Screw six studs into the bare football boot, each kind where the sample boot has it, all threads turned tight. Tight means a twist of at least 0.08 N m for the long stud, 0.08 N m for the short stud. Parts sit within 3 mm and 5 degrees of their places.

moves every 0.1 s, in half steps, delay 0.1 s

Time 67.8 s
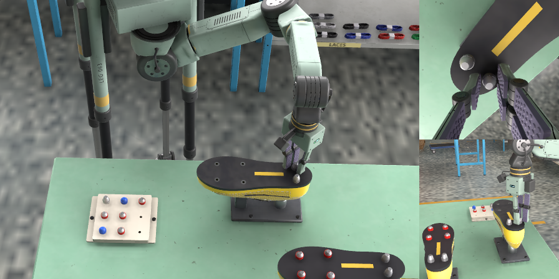C549 R560823516500600500420500561021e553780605

R500502500500398500500e498496501
R500500500500400500500e502504499
R500500500500402500500
R501500502500418500500e498496501
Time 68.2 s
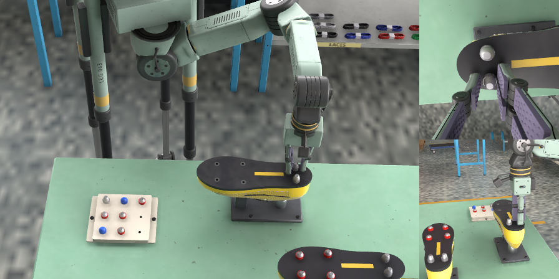C549 R560824517500600500400500491021e552780605

R499498503500444500487e506512499
R500500500500490500500
R499502498500534500500
R502500499500572500500
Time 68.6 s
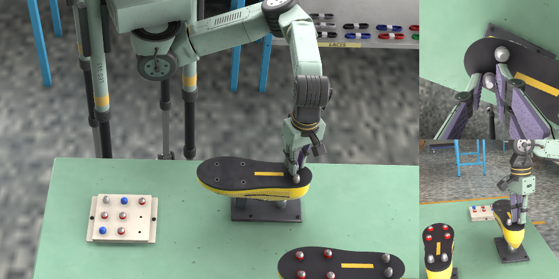C549 R560823517500600500406500465016e554782605

R500500500500598500500
R500500500500608500500
R499500498500610500500
R499500498500608500500
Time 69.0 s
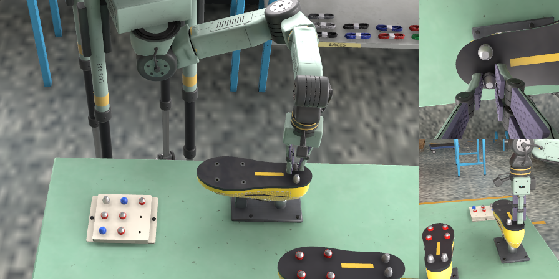C549 R560823517500600500405500533015e556788603

R499500498500610500500e502506499
R500500500500610500500
R500500500500608500500e499498503
R500500500500608500500e497492504
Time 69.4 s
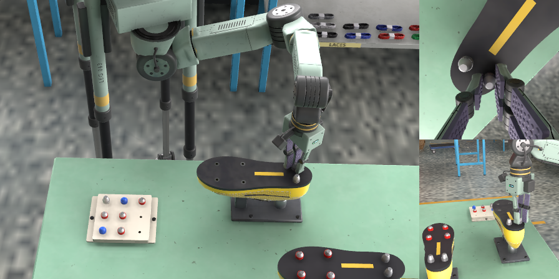C549 R560823517500600500457500590015e557790603

R498500501500608500500
R498500501500608500500e498496501
R498500501500608500500e498496501
R498500501500608500500
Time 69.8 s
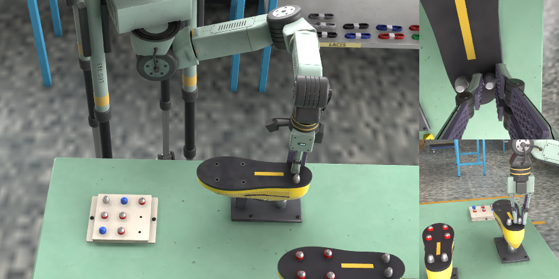C549 R559823517500600500534500594015e556789603

R498500501500610500500e500500500
R498500501500610500500e499496503
R499500503500602500500
R501500502501566502500
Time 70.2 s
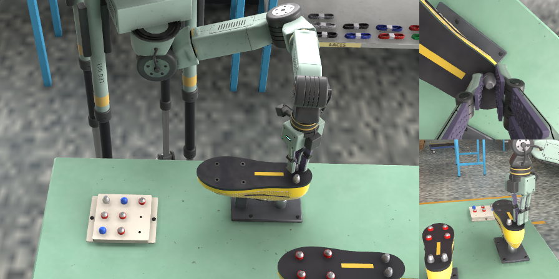C549 R559824517500600500590500543015e557790603

R501500502500526500500
hold
hold
R500500500502478499510
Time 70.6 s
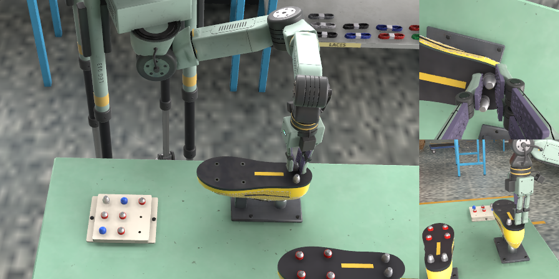C549 R559824517500600499597500523015e557791603

R500500500502454499506
R500500500500426500500
R500500500500408500500
R500500500500400500500e488470508
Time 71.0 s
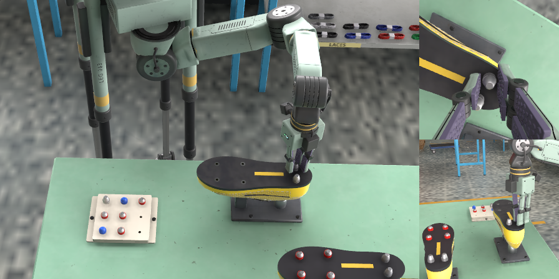C549 R559824517500600500581500558021e556788603

R500500500500398500500
R500500500498398501500
R500500500498398501500
R502500499500398500500
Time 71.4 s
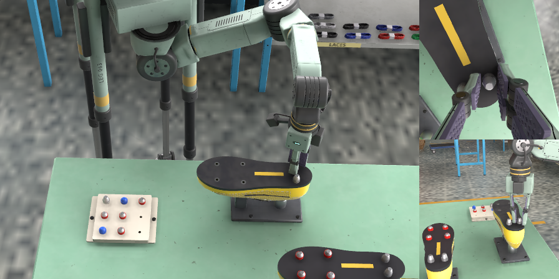C549 R559824517500600500520500598021e553782605

R500500500500396500500e496492502
R500498500500398500500
R501500502500400500500e503506501
R503498501500398500500
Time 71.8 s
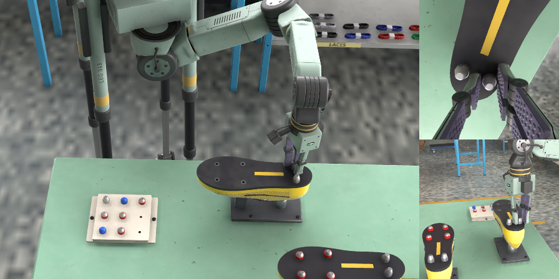C549 R560824517500600500448500586021e553780605

R500502500500396500500e503506501
R500500500500398500500e503504501
R500500500500398500500e500500500
R502500499500398500500e500502500
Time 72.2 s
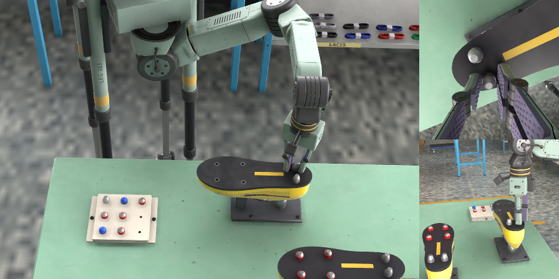C549 R559824517500600500407500536021e553781605

R500500500500400500500
R500500500500418500500
R500498500500442500487e500498500
R500500500500490500500
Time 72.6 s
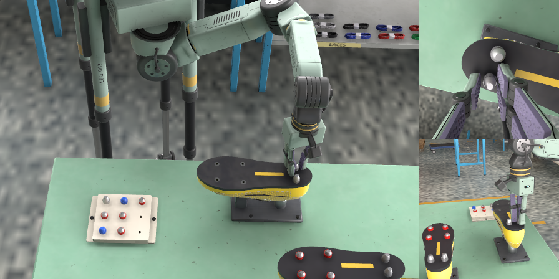C549 R560824517500600500407500464021e552779605

R500502500500534500500
R500500500500574500500
R500500500500596500500
R500500500500606500500
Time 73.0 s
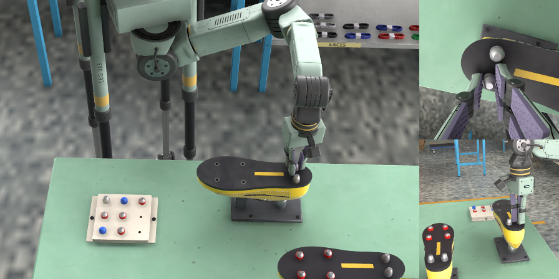C549 R560823517500600500401500485015e554782604

R500500500500608500500
R500500500500610500500
R500500500500608500500e505514497
R500500500500608500500e501502502
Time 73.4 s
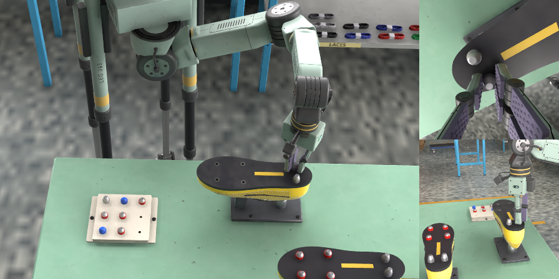C549 R559824517500600500419500559015e556789603

R501500502500610500500
R501500502500608500500e500502500
R500500500500608500500e497496504
R500500500500610500500
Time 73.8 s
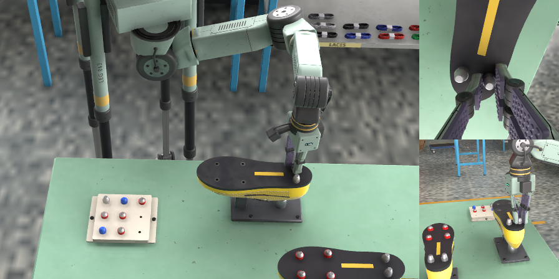C549 R559824517500600500495500600015e556789603

R500500500500608500500e499496503
R500500500500608500500e499494503
R500500500500608500500
R500500500500608500500
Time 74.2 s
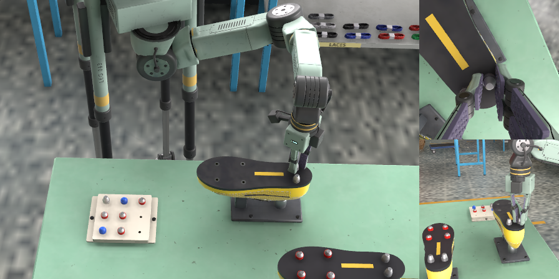C549 R559824517500600500568500573015e557790603

R500500500500602500500e499498503
R500500500500566500500
Re496488504
R500500500500504500500
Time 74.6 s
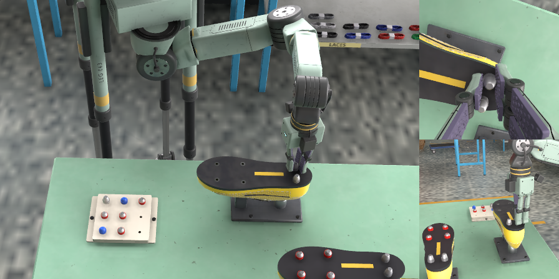C549 R559824517500600500597500524015e557790603

hold
R500500500500496500510
R500500500500478500506
R500500500500456500500
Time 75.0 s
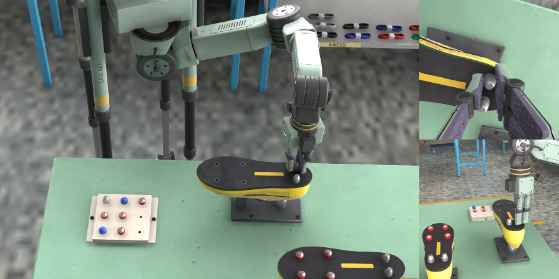C549 R559824517500600500597500526018e556789603

R500500500500430500500
R502500499500410500500
R502500499500400500500
R500500500500400500500e487468509
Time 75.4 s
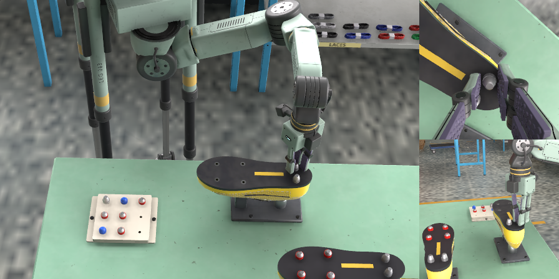C549 R559824517500600500569500572021e555785604

R500500500500396500500
R500500500500396500500
R500500500500396500500e497496504
R500498500499400498500
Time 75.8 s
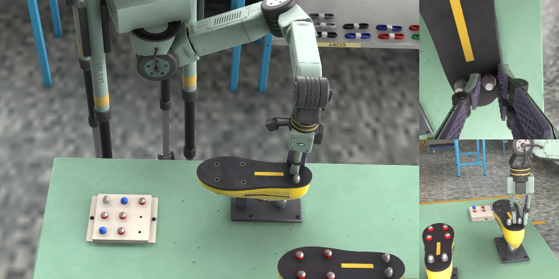C549 R559824517500600500502500600021e553780605

R500500500500398500500e504508500
R500500500500398500500
R502502499500398500500e502504499
R502500499500396500500e500504500
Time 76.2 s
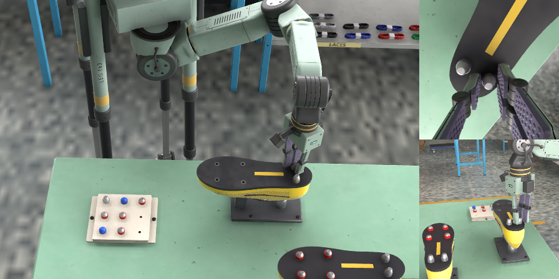C549 R559824517500600500441500580021e553780605

R500500500500398500500e501502502
R501498502500398500500e501502502
R501498502500398500500
R500502500500400500500e503506501
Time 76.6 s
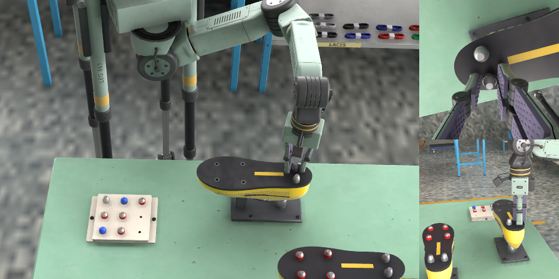C549 R560824517500600500400500509021e553780605

R500500500500418500500e504508500
R500502500500446500487
R500500500500490500500
R500498500500534500500
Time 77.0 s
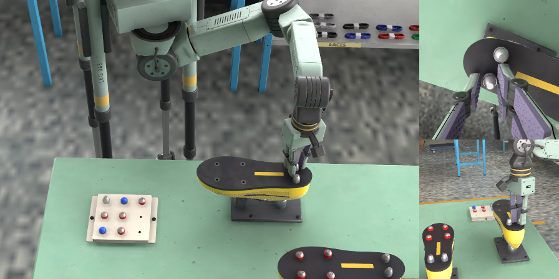C549 R560824517500600500409500459020e553781605

R500500500500572500500
R500500500500596500500
R500500500500608500500
R500500500500610500500
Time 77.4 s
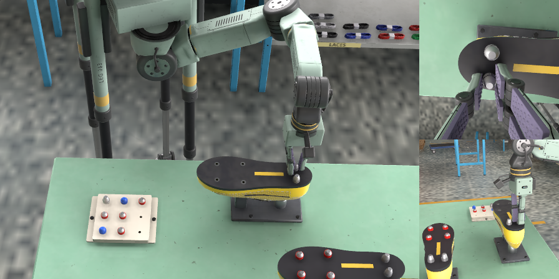C549 R560824517500600500401500514015e555786604

R500500500500608500500
R500500500500608500500e504512496
R500500500500608500500e500500500
R500500500500610500500
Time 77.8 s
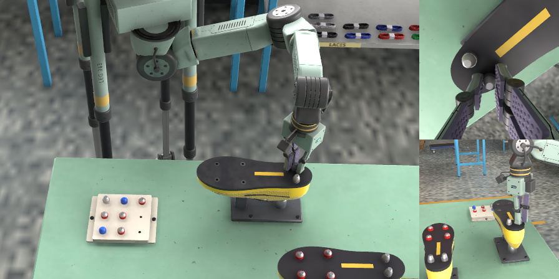C549 R560824517500600500440500580015e556789603

R500500500500608500500e498496501
R500500500500610500500e497494504
R498500501500608500500
R498500501500610500500e501500502
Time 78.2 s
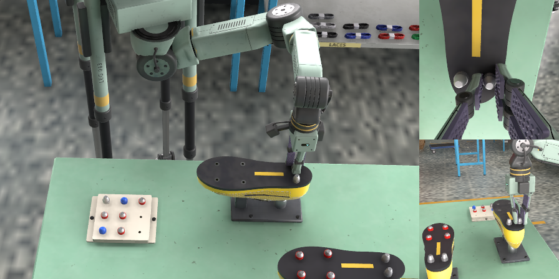C549 R559824517500600500515500599015e557790603

R498500501500610500500e499496503
R500500500500608500500
R501500502500608500500e504516496
R501500502500602500500e499496503
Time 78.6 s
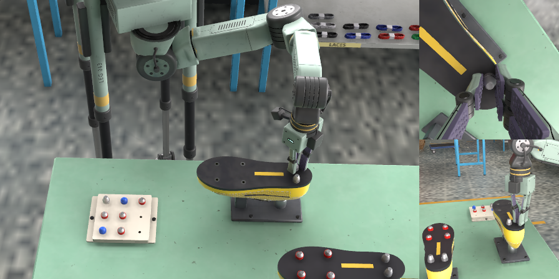C549 R559824517500600500581500558015e557791602

R501500502500564500500
hold
R501500502500504500500
hold
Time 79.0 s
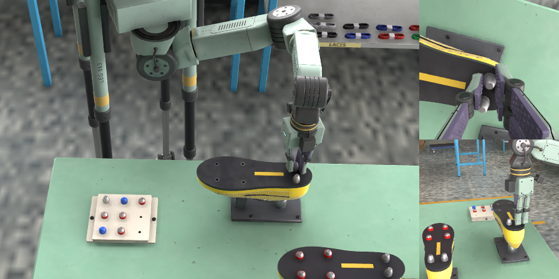C549 R559824517500600500597500524015e557790603

hold
R500500500500478500510
R500500500500454500506
R500500500501428502500
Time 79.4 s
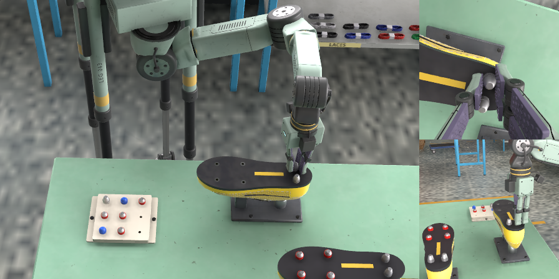C549 R559824517500600500594500533016e556789603

R500500500501408502500e489472505
R500498500500398500500
R500498500500396500500
R500500500500396500500
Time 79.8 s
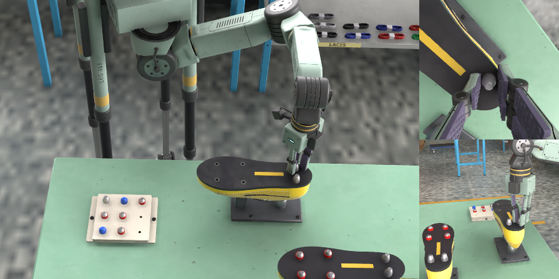C549 R559824517500600500554500584021e554783604

R502500499500398500500
R500500500500398500500e496494502
R500500500499398498500
R500502500500398500500e503506501
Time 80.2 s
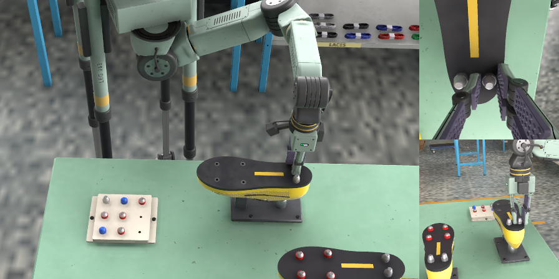C549 R559824517500600500481500598021e553780605

R500498500500398500500
R502500499500398500500e498496501
R503498501500398500500e501502502
R501500502500396500500
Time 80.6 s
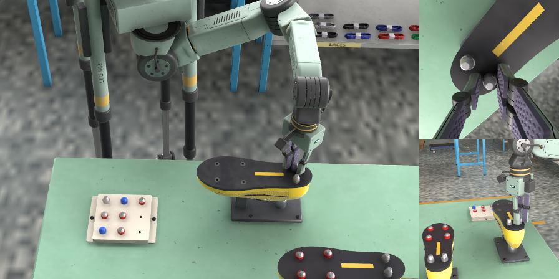C549 R560824517500600500420500560021e553780605

R500502500500400500500e503506501
R498500501500418500500e504510500
R500500500500446500487
R500498500500488500500
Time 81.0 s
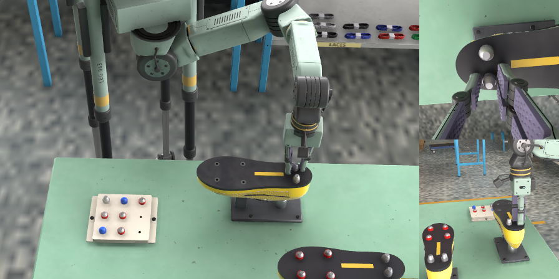C549 R560824517500600500400500499021e553780605

R500500500500530500500
R500500500500568500500
R500500500500590500500
R500500500500600500500
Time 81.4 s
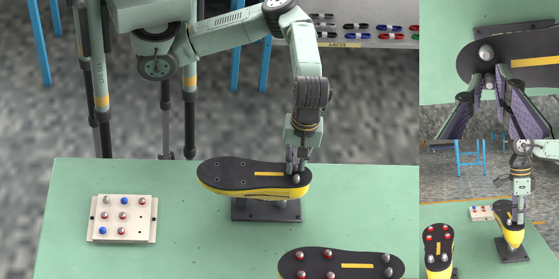C549 R560824517500600500404500526015e554784604

R500500500500602500500
R500500500500602500500
R500500500500600500500
R500500500500600500500e500500500
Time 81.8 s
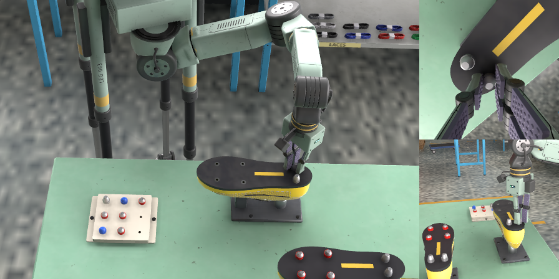C549 R560824517500600500446500584015e557790603

R500500500500602500500
R500500500500600500500e504508498
R500500500500600500500e498494501
R500500500500602500500e497492504
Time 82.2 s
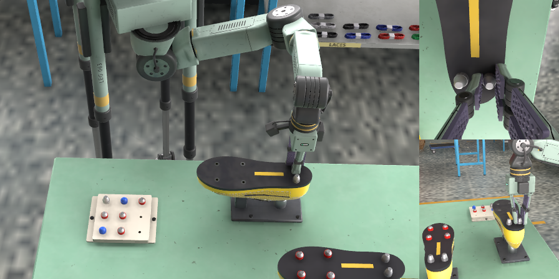C549 R559824517500600500518500598015e556789603

R500500500500600500500
R500500500500602500500e502504499
R498500501500594500500e497492504
R501500502500562500500
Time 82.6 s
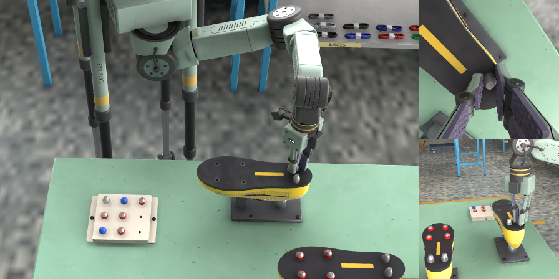C549 R559824517500600500578500562015e556789603

R501500502500524500500
hold
hold
R500500500502502499510
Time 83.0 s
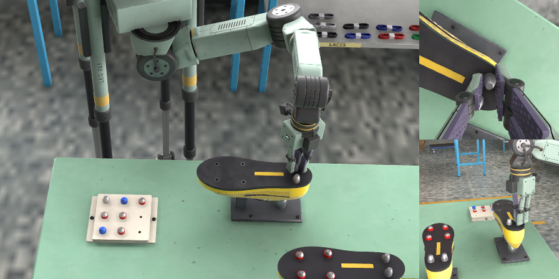C549 R559824517500600500588501547015e556789603

R500500500500502500506
hold
R500500500500500500500
R500500500502488499500
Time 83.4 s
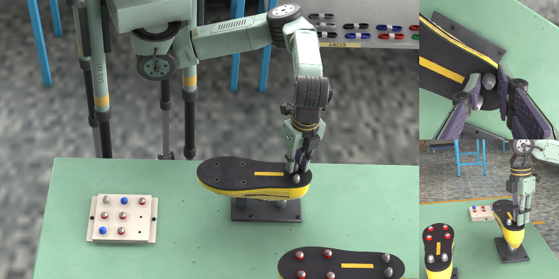C549 R559824517500600500588501547021e557789603

R500500500500468500500
R500500500500442500500
R500500500500418500500
R500500500500402500500
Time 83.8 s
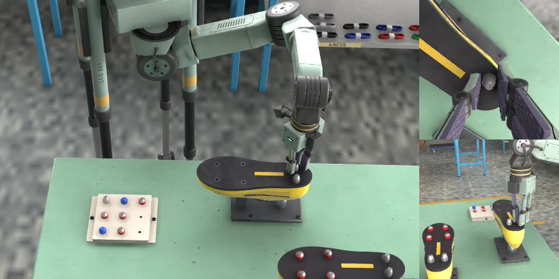C549 R559824517500600500570500571021e556788604

R500500500500398500500
R500500500500396500500e485464505
R500500500500394500500e488474504
R500498500500398500500e497496504
